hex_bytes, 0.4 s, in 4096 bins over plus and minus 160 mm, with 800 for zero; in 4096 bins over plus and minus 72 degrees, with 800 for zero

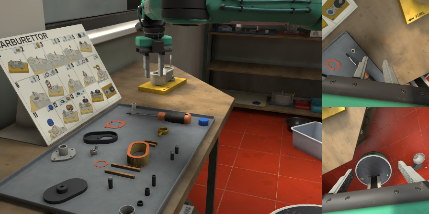R 336 144 1359, 0 100 0, 60 0 80, 110. L -21 282 1096, 0 100 -1, 92 0 39, 37. Base. Camera 404, 0 34 94, 100 -1 0

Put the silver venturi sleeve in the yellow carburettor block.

7FF7FC7FF8008008000003B85D983C7F87FF6E9AAC800800800
